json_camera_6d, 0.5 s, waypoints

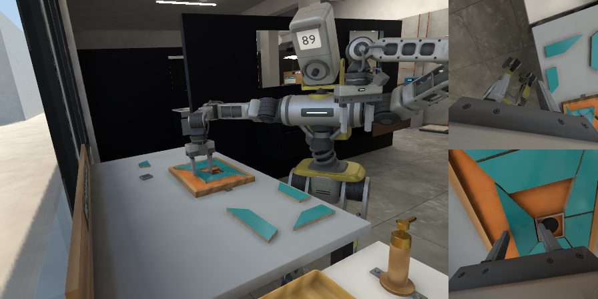R -89 88 1077, 8 96 25, 89 -19 42, 59. L 373 -61 744, 8 96 26, -100 7 7, 55. Base. Camera 386, -8 -96 -25
{"right": {"position": [-0.089, 0.088, 1.077], "rotation": [-0.453, -0.189, 0.871, 0.887, -0.187, 0.421], "gripper": 0.059}, "left": {"position": [0.373, -0.061, 0.744], "rotation": [-0.051, 0.261, -0.964, -0.995, 0.068, 0.071], "gripper": 0.055}, "base": [0.000, 0.000, 0.000]}

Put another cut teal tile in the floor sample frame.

{"right": {"position": [-0.089, 0.076, 1.072], "rotation": [-0.453, -0.189, 0.871, 0.887, -0.187, 0.421], "gripper": 0.061}, "left": {"position": [0.374, -0.061, 0.743], "rotation": [-0.051, 0.261, -0.964, -0.995, 0.068, 0.071], "gripper": 0.055}, "base": [0.000, 0.000, 0.000]}
